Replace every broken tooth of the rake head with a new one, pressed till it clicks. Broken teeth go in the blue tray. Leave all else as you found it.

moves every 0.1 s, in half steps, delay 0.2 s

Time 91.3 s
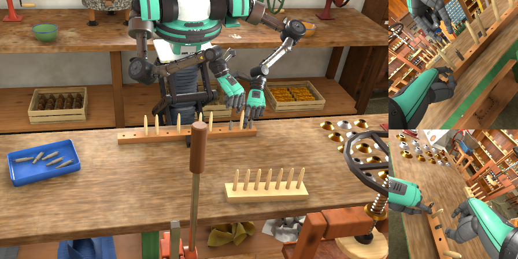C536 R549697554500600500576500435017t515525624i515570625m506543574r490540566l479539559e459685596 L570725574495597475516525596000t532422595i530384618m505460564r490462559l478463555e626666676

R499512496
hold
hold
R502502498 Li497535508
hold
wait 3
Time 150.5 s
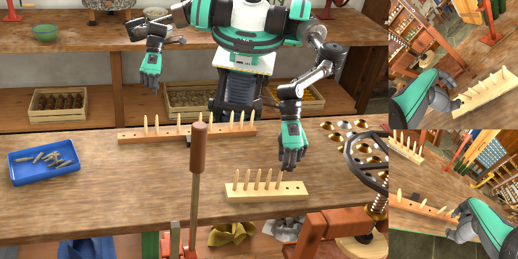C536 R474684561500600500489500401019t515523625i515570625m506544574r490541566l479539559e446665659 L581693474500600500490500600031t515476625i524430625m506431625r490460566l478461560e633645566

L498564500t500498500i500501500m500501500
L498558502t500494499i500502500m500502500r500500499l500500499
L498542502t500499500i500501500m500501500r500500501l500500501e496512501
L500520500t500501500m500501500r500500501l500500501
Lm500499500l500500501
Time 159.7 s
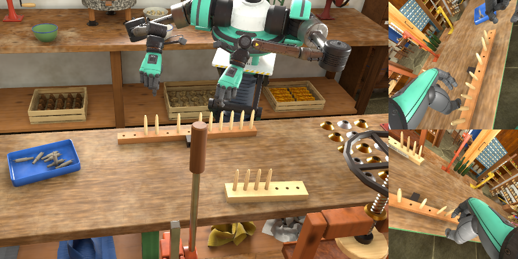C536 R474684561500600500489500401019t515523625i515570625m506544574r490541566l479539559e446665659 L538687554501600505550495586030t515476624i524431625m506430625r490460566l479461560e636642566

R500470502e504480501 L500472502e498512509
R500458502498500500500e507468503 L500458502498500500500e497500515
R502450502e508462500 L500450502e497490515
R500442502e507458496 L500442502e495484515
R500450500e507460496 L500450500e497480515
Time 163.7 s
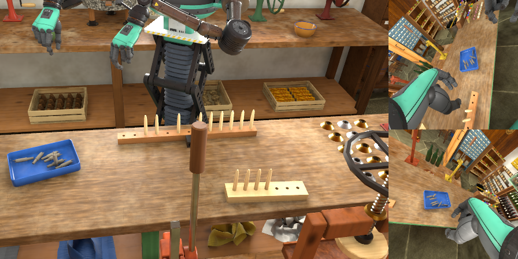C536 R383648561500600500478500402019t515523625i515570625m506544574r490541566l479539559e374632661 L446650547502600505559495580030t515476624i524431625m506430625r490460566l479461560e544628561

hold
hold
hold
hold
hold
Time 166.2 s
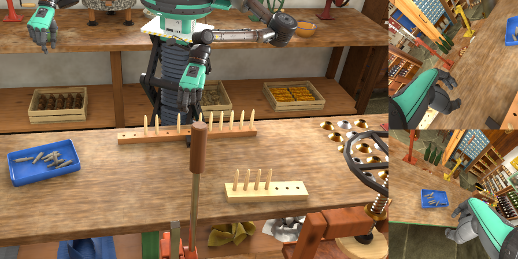C536 R380647562500600500477500403019t515523625i515570625m506544574r490541566l479539559e369632662 L505669512500600503528497596030t515476624i524431625m506430625r490460566l479461560e585625577

L590528453500486498500e524478518
L590526453500484498500
L590526451498484500500
L592528450498486500500
L592528452498486498500
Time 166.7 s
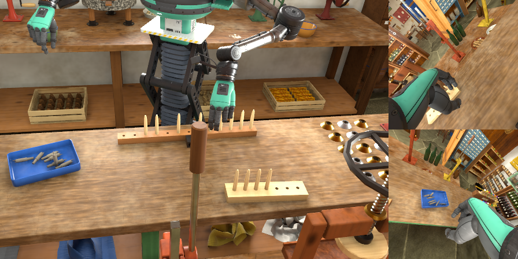C536 R380647562500600500477500403019t515523625i515570625m506544574r490541566l479539559e369632662 L529676498500600502514498599030t515476624i524431625m506430625r490460566l479461560e593620582

L592528452498484498500
L590526451498484500500
L590526451498486500500
L588528453498486498500
L583528456498484498500
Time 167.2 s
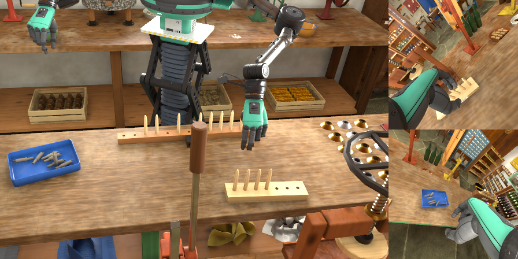C536 R380647562500600500477500403019t515523625i515570625m506544574r490541566l479539559e369632662 L553683484499600501501499600030t515476624i524431625m506430625r490460566l479461560e594620583

L574526460498486498500
L549528471500492500500
L525528485500496500500
L509518494
hold
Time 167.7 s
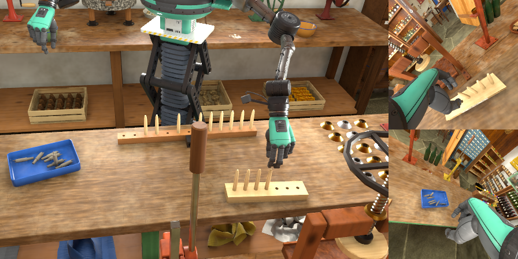C536 R380647562500600500477500403019t515523625i515570625m506544574r490541566l479539559e369632662 L572691474499600501490499600030t515476624i524431625m506430625r490460566l479461560e589625580

hold
hold
hold
L500516498t500499500i500501500m500501500
L499536494t500495499i500503499m500503499r500500498l500500499
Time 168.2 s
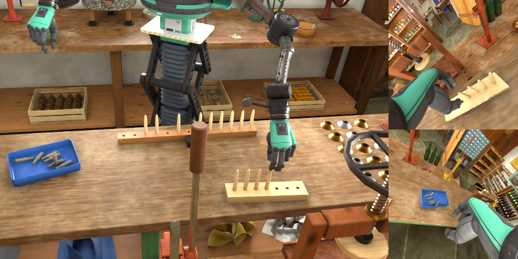C536 R380647562500600500477500403019t515523625i515570625m506544574r490541566l479539559e369632662 L572693474500600500490500599030t515476624i524431625m506430625r490460566l479461560e588626579

L497556495t500498500i500502500m500502500r500500499
L500566498t500498500m500501500
L500558500t500495499i499503499m500502499r500500499l501500499
L500540500t499500500i500501500m500501500r500500501l501500500
L500520500t500497500i500502500m500502500r500499500
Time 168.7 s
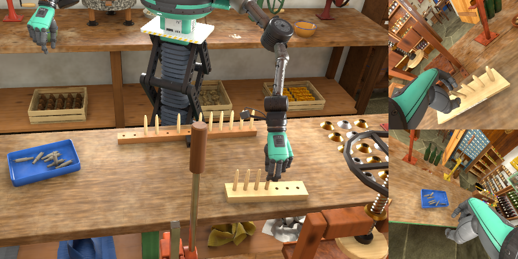C536 R380647562500600500477500403019t515523625i515570625m506544574r490541566l479539559e369632662 L572705473500600501490499599025t515473624i524433625m506432625r490460565l478461559e583631577

Lt500501501i500498501m500499501r500500501l500500501
Lt500502500i500499500
Lt500503500i500499500m500499500
Lt500502500
hold
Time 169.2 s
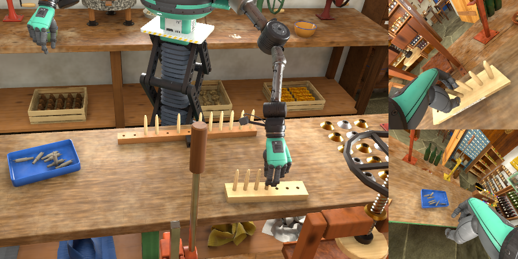C536 R380647562500600500477500403019t515523625i515570625m506544574r490541566l479539559e369632662 L572709473500600500490500599024t515472624i523433625m506433625r490460566l479461560e580633577

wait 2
L500498498
hold
L500500500
hold
Lt500496500i499502500m499503500
Lt500495500i498505498m499505498
Lt500495500i499505499m499505498
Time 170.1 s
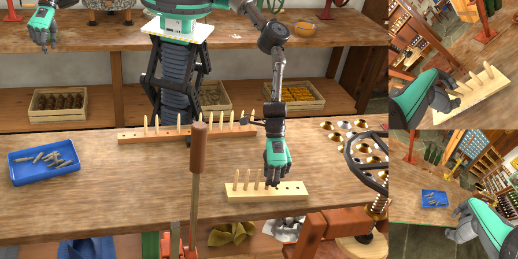C536 R380647562500600500477500403019t515523625i515570625m506544574r490541566l479539559e369632662 L572709473500600500490500599025t515473624i524433625m506433625r490460566l479461560e580633576

Lt500494500i499505499m499505498
Lt501494500i500505499m499505498
Lt501494499i499505498m499505497
Lt501493499i500505498m500505498
Lt501492498i499505498m500505497
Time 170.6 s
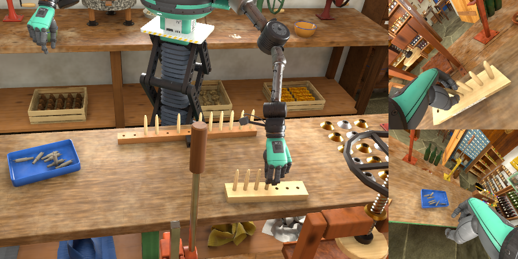C536 R380647562500600500477500403019t515523625i515570625m506544574r490541566l479539559e369632662 L572709473500600500490500599008t516464624i522441623m504441622r490460566l479461560e580633576

Lt500492498i500505498
Lt500490497
Lt499490497
hold
hold
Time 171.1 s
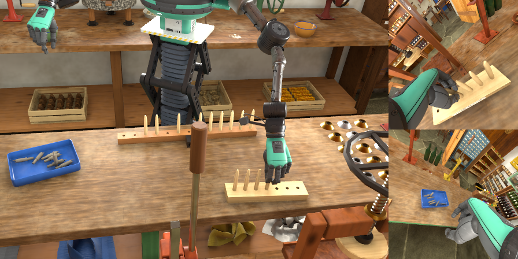C536 R380647562500600500477500403019t515523625i515570625m506544574r490541566l479539559e369632662 L572709473500600500490500599004t516462624i522443622m504443620r490460566l479461560e580633576

L500482500m501504498
L500462502e522476506
L500446512
L495442527
L483460555500504500500
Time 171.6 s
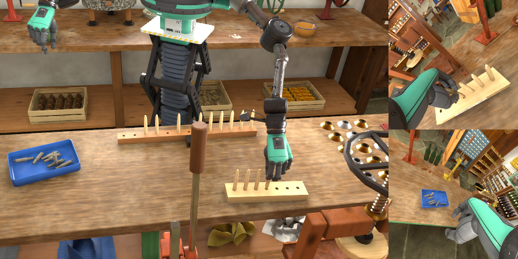C536 R380647561500600500477500403019t515523625i515570625m506544574r490541566l479539559e369632662 L572704473500600500490500599004t515462624i522444622m504443621r490460566l479461560e582631577

L467484576500508500500
L445498581502514500500
L426500575502520502500
L418500570504524501500
L416500568504524501500
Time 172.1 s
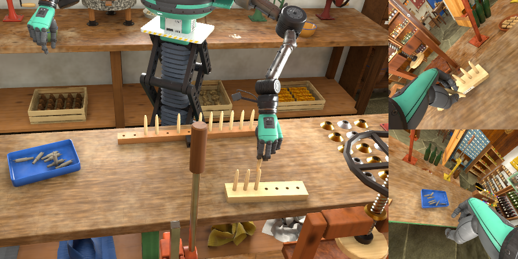C536 R380647562500600500477500403019t515523625i515570625m506544574r490541566l479539559e369632662 L563697489500600500497500600004t515462624i522444622m504442621r490460566l479461560e596622586

L416498570504524501500
L416500570502524502500
L418498570502524502500
L418500570504526499500
L418498568502524500500
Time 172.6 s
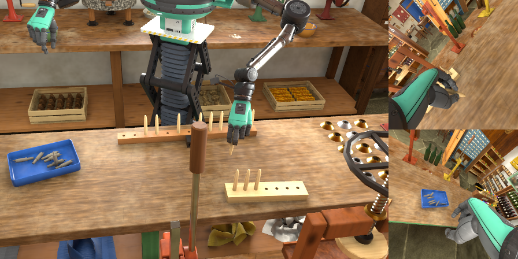C536 R380647562500600500477500403019t515523625i515570625m506544574r490541566l479539559e369632662 L542697508500600502519498598004t515462624i522444622m504442621r490460566l479461560e600618591

L416498568502524502500
L416498568502524502500
L418498568502524502500
L428500568502522500500e490514490
L439500570502520500500
